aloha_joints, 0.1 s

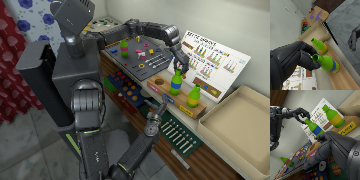R joints -9 47 -20 126 118 -24 11, 375 -72 937, -15 99 0, 99 15 0, 81, tips 13 -10 103, 18 89 104, 3 90 105, -11 90 102, -24 88 86. L joints 89 31 -77 98 83 -66 13, 529 4 1029, -1 0 -100, -57 82 0, 21, tips 13 -20 105, 19 -54 105, 5 -53 105, -8 -36 47, -18 -35 43. Torso joints 683. Base. Camera 181 -604 1569, 12 69 -71, 98 -21 -4
[1.552, 0.541, -1.347, 1.719, 1.455, -1.152, 0.230, 0.26, 0.013, -0.020, 0.105, 0.019, -0.054, 0.105, 0.005, -0.053, 0.105, -0.008, -0.036, 0.047, -0.018, -0.035, 0.043, -0.156, 0.818, -0.351, 2.202, 2.068, -0.411, 0.195, 1.00, 0.013, -0.010, 0.103, 0.018, 0.089, 0.104, 0.003, 0.090, 0.105, -0.011, 0.090, 0.102, -0.024, 0.088, 0.086, 0.683, 0.000, 0.000, 0.000]

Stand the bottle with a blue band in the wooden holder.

[1.516, 0.550, -1.364, 1.734, 1.420, -1.122, 0.234, 0.07, 0.014, -0.030, 0.102, 0.018, -0.048, 0.103, 0.005, -0.050, 0.104, -0.009, -0.036, 0.047, -0.017, -0.034, 0.044, -0.156, 0.818, -0.350, 2.202, 2.068, -0.411, 0.194, 1.00, 0.013, -0.010, 0.103, 0.018, 0.089, 0.104, 0.003, 0.090, 0.105, -0.011, 0.090, 0.102, -0.024, 0.088, 0.086, 0.683, 0.000, 0.000, 0.000]
